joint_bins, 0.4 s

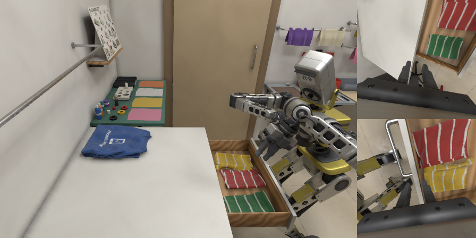R joints 91 8 -84 122 89 -98 31, 269 22 795, 10 -2 -99, 99 -12 10, 29. L joints 116 64 -82 108 93 -93 -53, 462 288 993, 49 -6 -87, -86 11 -50, 29. Torso joints 218. Base. Camera 900 928 1526, -15 -87 -48, -99 16 2

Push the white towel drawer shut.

130 102 124 123 123 127 151 67 128 128 128 128 128 128 128 68 128 128 128 128
